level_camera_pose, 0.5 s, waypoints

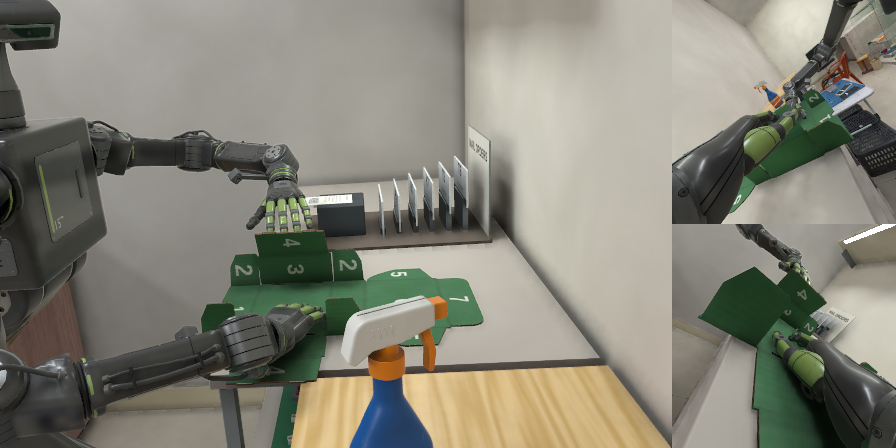R -113 492 888, 11 89 45, 23 -46 85, 31, tips 65 91 85, 32 132 108, 6 141 114, -21 133 109, -47 112 95. L -136 380 1146, 5 89 -46, -8 46 88, 22, tips 69 -87 87, 30 -119 116, 5 -129 122, -19 -120 117, -43 -101 102. Base. Camera 1272, -2 29 96, 100 7 0
R472623472511589545523454585031t500500500i500500500m500500500r500500500l500500500 L466595536505589454492546588022t500500500i500500500m500500500r500500500l500500500 B500500500

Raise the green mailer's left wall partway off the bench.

R472627471510591540524459588032t500493507i500498501m498490507r500494503 L466596534505588453493548588020m501501500
